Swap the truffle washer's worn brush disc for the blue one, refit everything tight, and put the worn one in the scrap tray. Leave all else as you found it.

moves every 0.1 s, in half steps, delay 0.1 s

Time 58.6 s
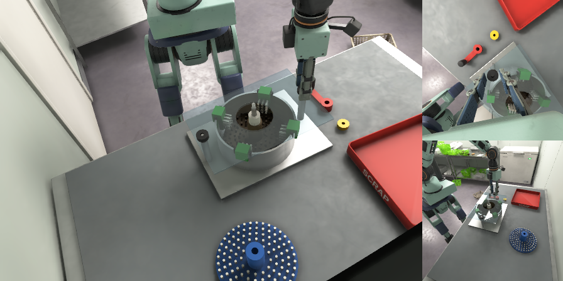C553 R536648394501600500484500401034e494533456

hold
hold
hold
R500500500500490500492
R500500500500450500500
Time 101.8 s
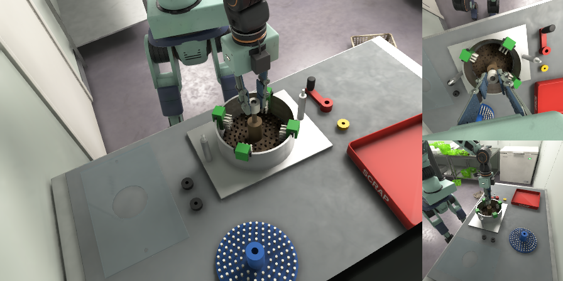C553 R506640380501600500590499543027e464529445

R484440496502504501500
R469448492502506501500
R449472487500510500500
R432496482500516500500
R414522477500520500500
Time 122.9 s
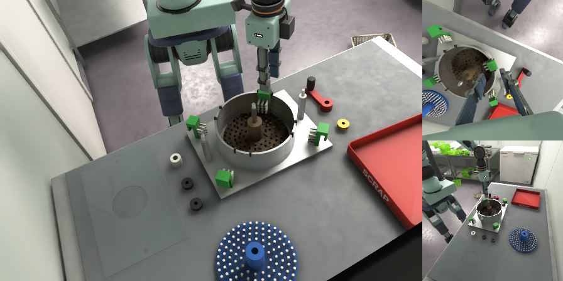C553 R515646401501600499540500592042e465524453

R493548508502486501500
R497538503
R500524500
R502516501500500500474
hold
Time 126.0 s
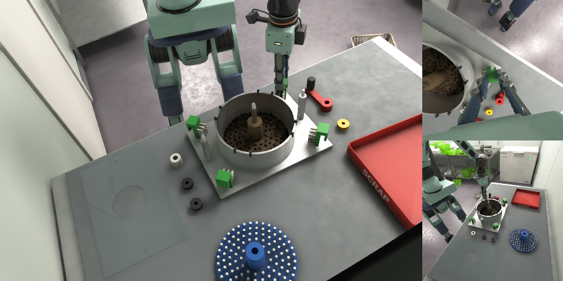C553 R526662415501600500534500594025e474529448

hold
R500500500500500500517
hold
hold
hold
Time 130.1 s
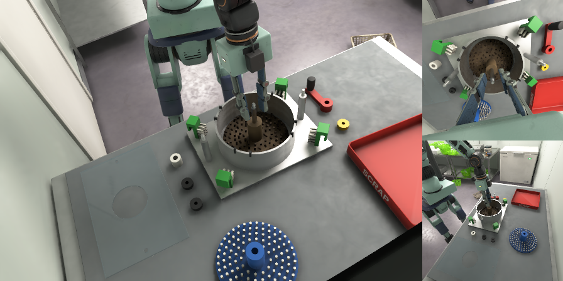C553 R506645380508599487589499546027e463525452

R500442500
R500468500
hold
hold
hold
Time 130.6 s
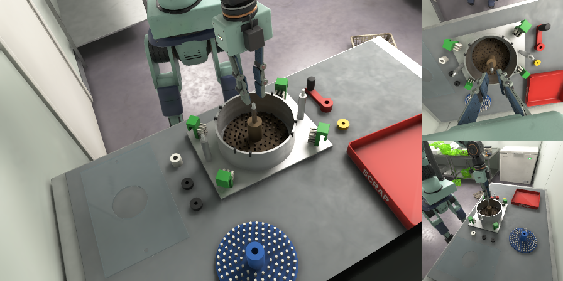C553 R506635380508599487589499546025e462523455

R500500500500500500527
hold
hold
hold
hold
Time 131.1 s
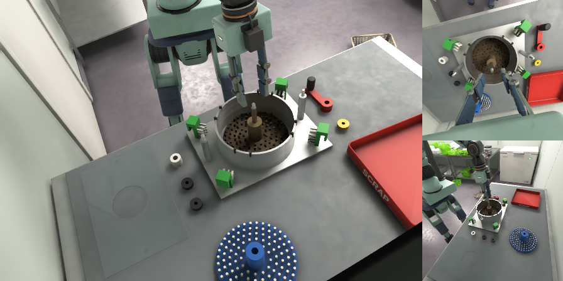C553 R506635380508599487589499546052e462523455

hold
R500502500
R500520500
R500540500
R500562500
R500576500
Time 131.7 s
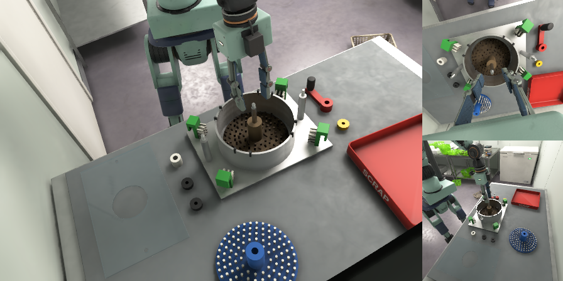C553 R506641380508599487589499546052e463525452

R500578500
R500568500
R501552503
R500534500
R500520500498500499500
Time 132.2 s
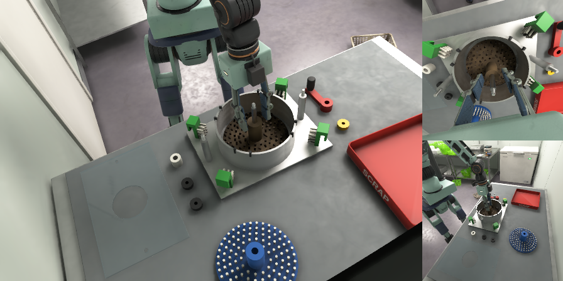C553 R506659380507599487589499546052e466530443

R500512500
R499506502
hold
hold
R500500500500500500470
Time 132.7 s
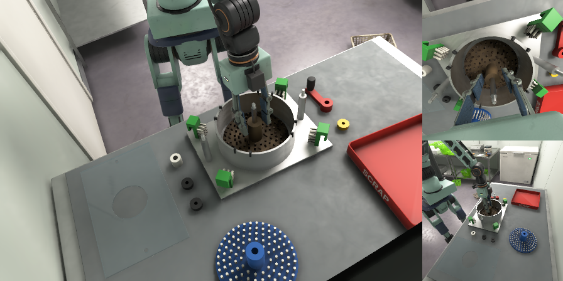C553 R506661380508599486589499546052e466531442

hold
hold
hold
hold
hold
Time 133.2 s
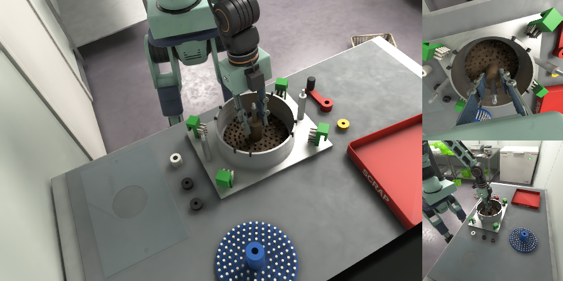C553 R505661380508599486589499546035e466531442

hold
hold
R502480501
R500458500
R501440498
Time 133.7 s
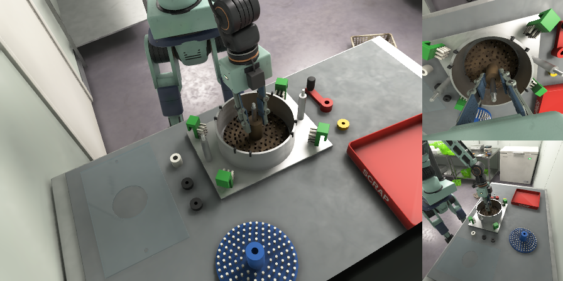C553 R506657380508599487589499546035e465529445

R501432498
R500430500
R500430500
R500434500
R501434498
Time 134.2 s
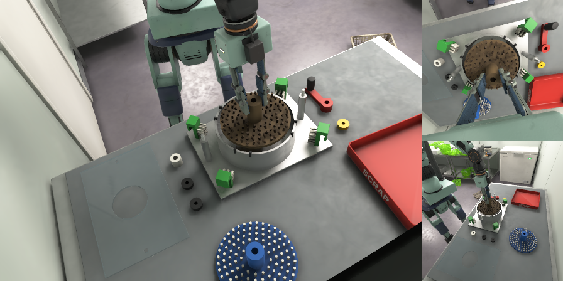C553 R506639380508599487589499546035e463524454

R501432498
R501432498
R506434491
R512438481
R525460463
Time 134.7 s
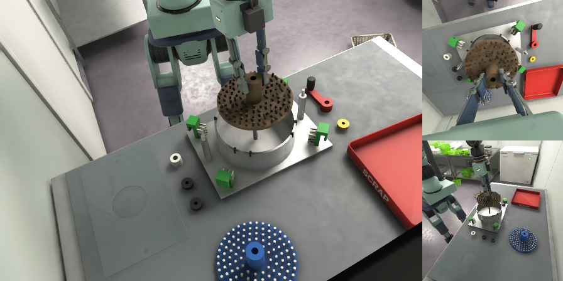C553 R507621378508599487589499546035e462521459

R537482444
R550504423
R559522411
R562538408
R559548411
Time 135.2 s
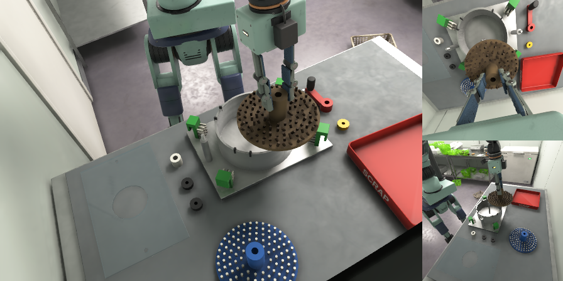C553 R520624358507599488589499546035e470534439

R555554414
R553556420
R542556437
R528558457
R518574471
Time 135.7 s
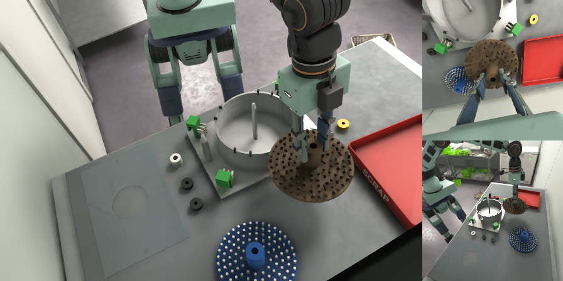C553 R533639340507599488589499546035e481555422

R513592477
R511594483
R510578487
R506556491
R501536496
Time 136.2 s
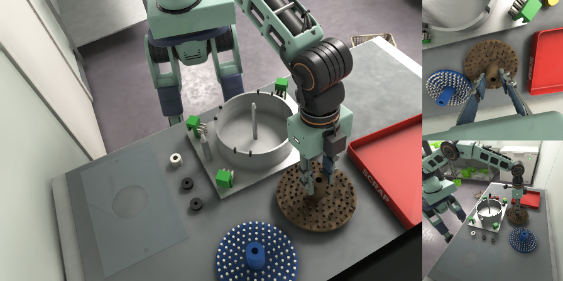C553 R536661335508599487589499546035e485568416

R500520500
R500510500
R500504500
hold
hold
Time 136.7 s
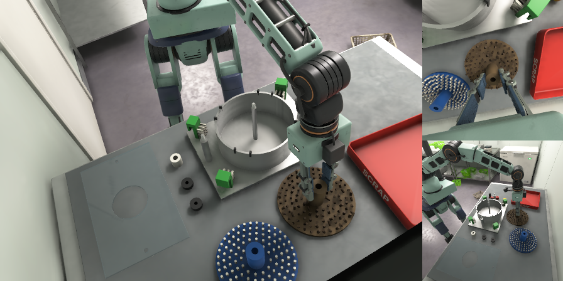C553 R536664335508599487589499546035e485570416

R499504502500500500517
hold
hold
hold
hold
hold
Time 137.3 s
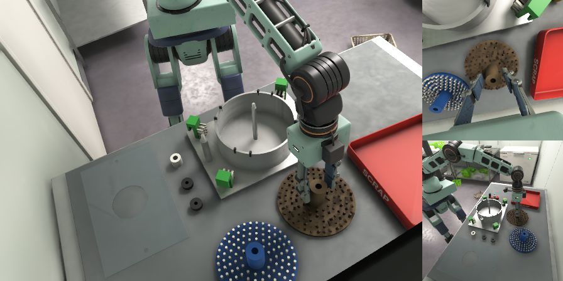C553 R536665335508599487589499546052e485570416

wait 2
R501480498
R499456497
R495436496500502500500
R487432489498504499500
R472448474496506499500
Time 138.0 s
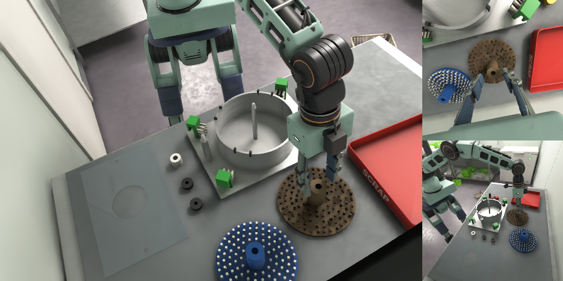C553 R535653334508599486589499545052e484565417

R454468458494508498500
R437494441491512496500
R424508427487516495500
R415514421487518495500
R415512421487516495500
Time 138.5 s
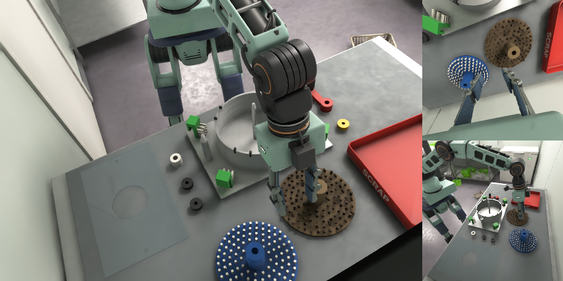C553 R517650317509597476594499534052e476567414

R425512429486514497500
R440510444488512497500
R461510463492508499500
R475512475496504499500
R488512487498504499500
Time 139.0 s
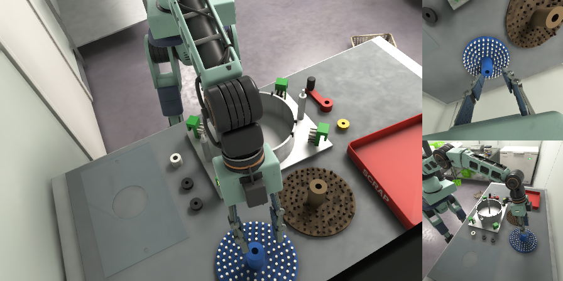C553 R503653304509594468597499525052e470574410

R492510493
R497502497497500501500
hold
hold
R495520496
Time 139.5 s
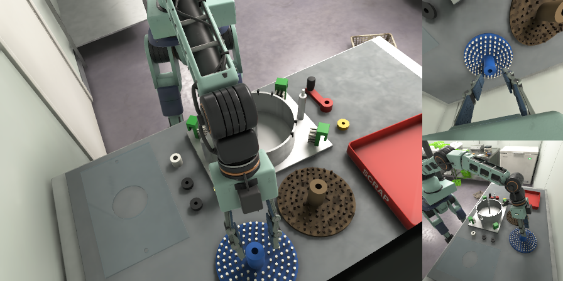C553 R502655303509594467597499524052e470574409

R491538494
R491544494
R496532499
R500522500
R502516501
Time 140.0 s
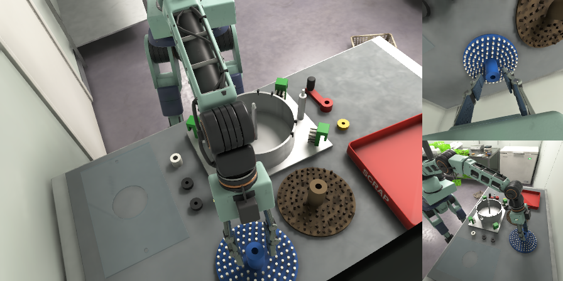C553 R500663302509594467597500524052e470579408

R502508501
hold
hold
R500500500500502500473
hold
hold
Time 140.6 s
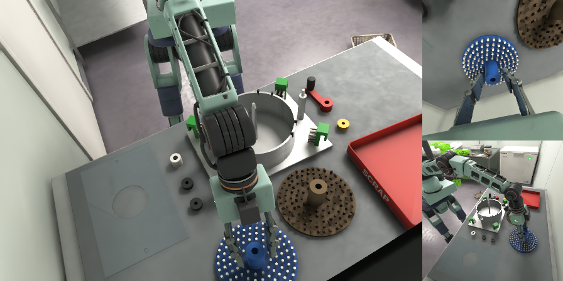C553 R500664302508594467597500523051e470579408

hold
hold
hold
hold
hold
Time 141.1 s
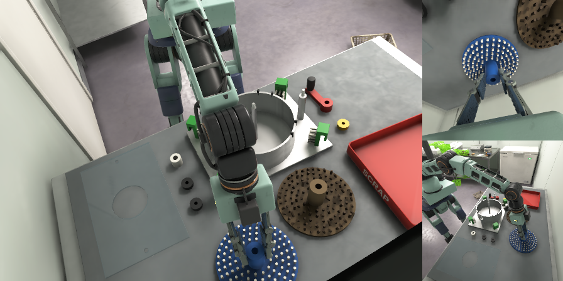C553 R500664302508594467597500523035e470579408

R499480502e488488504
R499458508e486470507
R500432522500498500500e488442519
R504422538501496498500e488420532
R503426557501496498500
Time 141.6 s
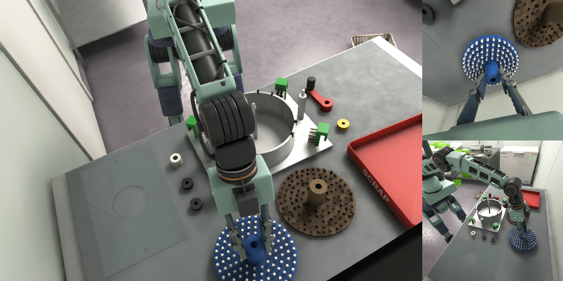C553 R501655305509594466597499524035e467567412

R503438574500496500500
R507440591500494500500
R509438602502492501500
R508438606502492501500
R508440606502492501500
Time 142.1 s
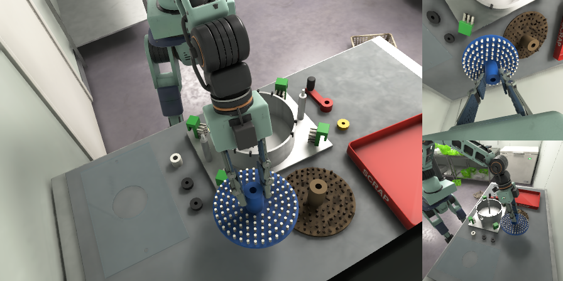C553 R502638328511593466596499530035e463540431

R507440608502492501500
R507442608504494501500
R507448608504494501500
R509456609503492499500
R508466604503492499500
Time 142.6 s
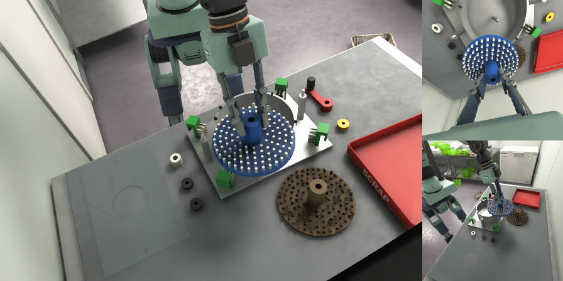C553 R504623357513593467593500536035e460522457

R507478597502494501500
R507500580502494501500
R507522559
R504530534502496501500
R502528516
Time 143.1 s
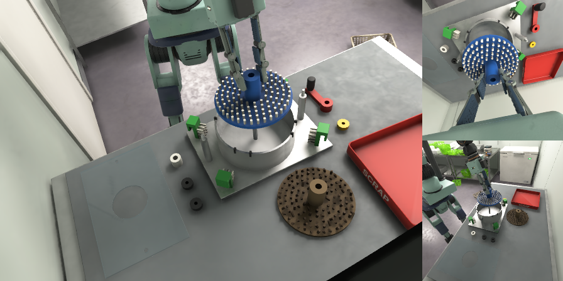C553 R505623379515594468592499540035e459517471

R502518505
R501512503
R500504500
hold
hold
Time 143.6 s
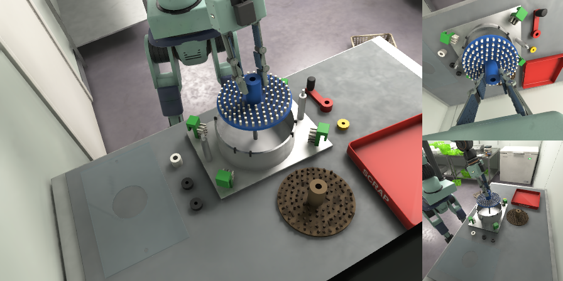C553 R506627380515594468591500541035e459518470

R500502500
R498506499
R498508499501500498500
R499508502
R499508502
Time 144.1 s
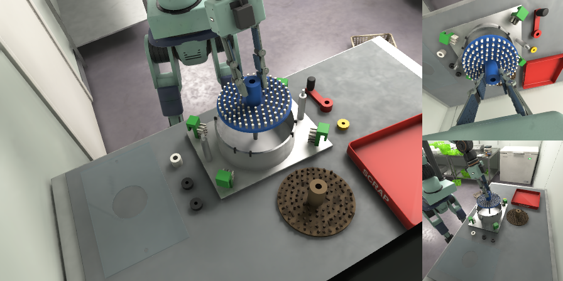C553 R505628380515594469591499541035e459518469

R500508500
R500508500
R499508502
R499508502
R500508500
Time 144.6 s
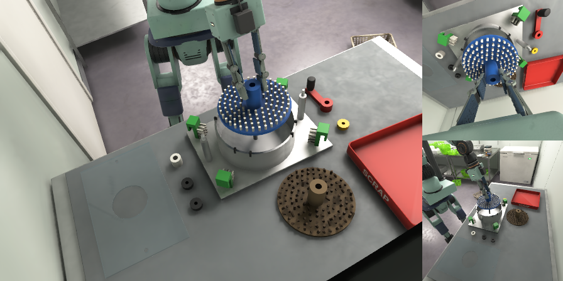C553 R505631380515594469591499541035e459518468

R500508500
R500498500
hold
hold
hold
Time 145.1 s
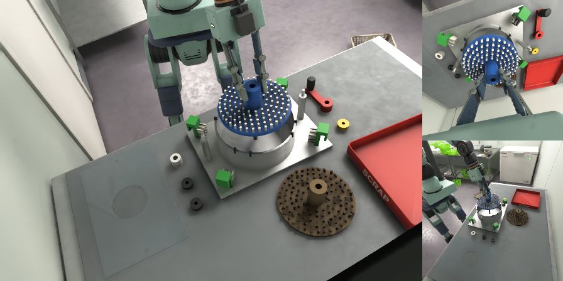C553 R505631380515594469591499541035e460518467

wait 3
R500500500
R503500499
R502500501
R501498503
R500498504500500500500
hold
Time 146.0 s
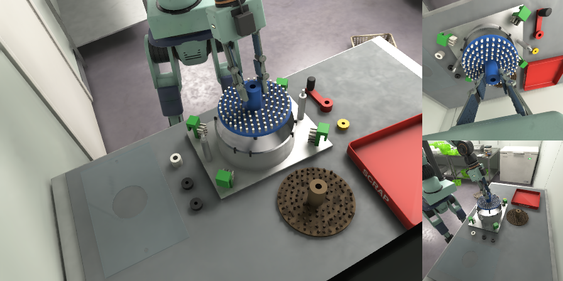C553 R506632380515594468591499541035e460518467

R499498502
R500500500
R500502500
R500504500
R500504500
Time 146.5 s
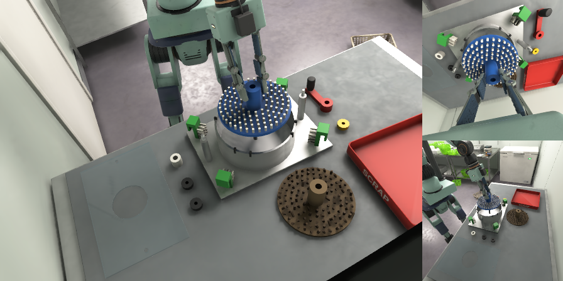C553 R506632380515594469591499541035e460519467

R500504500
hold
hold
hold
R499518502
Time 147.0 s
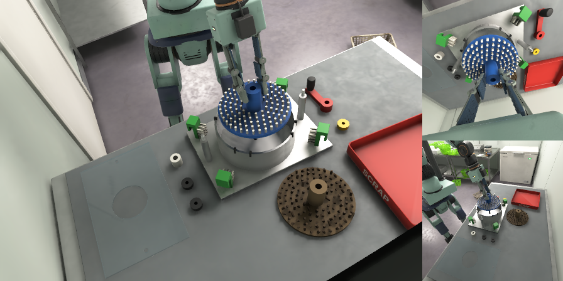C553 R506633380515594469591499541035e460519466

R499538502
R500550500
R500554500
R499556502
R501556503
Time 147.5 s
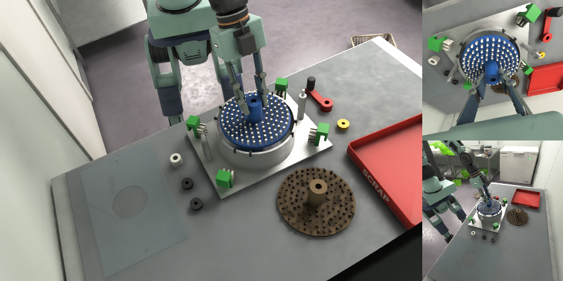C553 R505646380515594469591499541035e462522458

R501554503
R501552503
R499546502
R499534502
R501522503
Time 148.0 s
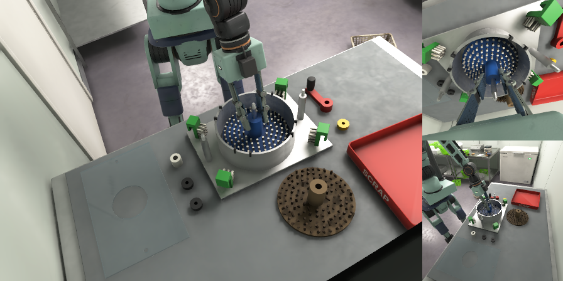C553 R505660380515594468591499541035e467526450

R501514503500500500517
hold
hold
R498500499
hold
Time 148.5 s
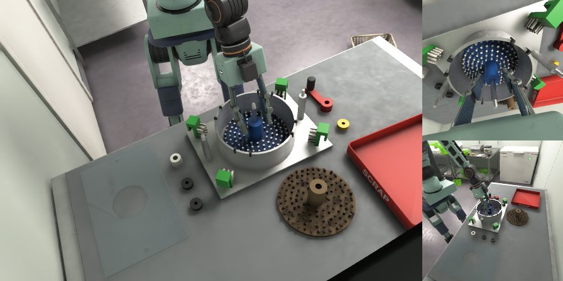C553 R506662380515594468591499541052e468527449

hold
hold
R500478500
R500452500
R501420503502498501500
R504402506504494501500
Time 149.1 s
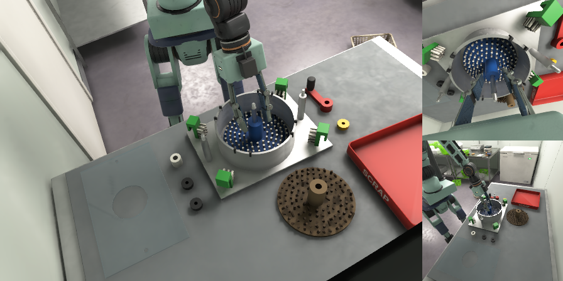C553 R505655380515594468591499541052e464523455

R506404511504492501500
R511420515504488501496
R521450530507480503500
R528480543512470507492
R537508560515460510500
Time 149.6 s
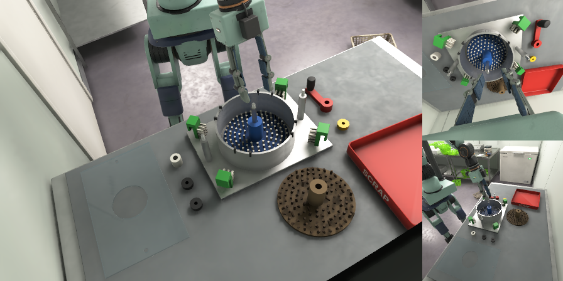C553 R509634386516595475585499553046e460519466

R545528571516452513500
R551548584517444517500
R554560588517442522500
R546560574514450519500
R533554554508462512500
